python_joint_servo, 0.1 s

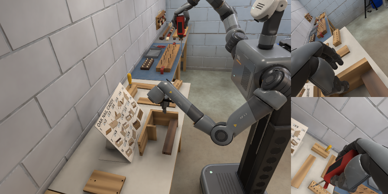R joints 105 118 -59 112 -80 99 -140, 392 -338 563, 0 0 -100, 94 -34 0, 35, tips 17 22 123, 26 74 124, 6 73 125, -15 70 121. L joints 39 14 -27 93 72 -92 -48, 514 -48 170, -7 -11 -99, 23 97 -12, 40, tips 17 -18 123, 26 -75 125, 6 -75 124, -15 -76 121. Torso joints 759. Base. Camera 560 871 892, 6 -82 -57, -100 -2 -8
right.servo_j([1.835, 2.053, -1.036, 1.962, -1.400, 1.725, -2.443])
right.gripper.move(0.035)
right.move_thumb(0.017, 0.022, 0.123)
right.move_index(0.026, 0.074, 0.124)
right.move_middle(0.006, 0.073, 0.125)
right.move_ring(-0.015, 0.070, 0.121)
left.servo_j([0.676, 0.245, -0.479, 1.631, 1.261, -1.609, -0.841])
left.gripper.move(0.040)
left.move_thumb(0.017, -0.018, 0.123)
left.move_index(0.026, -0.075, 0.125)
left.move_middle(0.006, -0.075, 0.124)
left.move_ring(-0.015, -0.076, 0.121)
torso.move(0.759)
base.move(0.000, 0.000, 0.000)

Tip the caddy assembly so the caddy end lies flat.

right.servo_j([1.838, 2.046, -1.031, 1.957, -1.401, 1.732, -2.441])
right.gripper.move(0.020)
right.move_thumb(0.024, 0.072, 0.098)
right.move_index(0.026, 0.054, 0.119)
right.move_middle(0.006, 0.048, 0.113)
right.move_ring(-0.017, 0.064, 0.120)
left.servo_j([0.710, 0.224, -0.570, 1.582, 1.231, -1.562, -0.898])
left.move_thumb(0.017, -0.019, 0.123)
torso.move(0.758)
base.move(0.000, 0.000, 0.001)
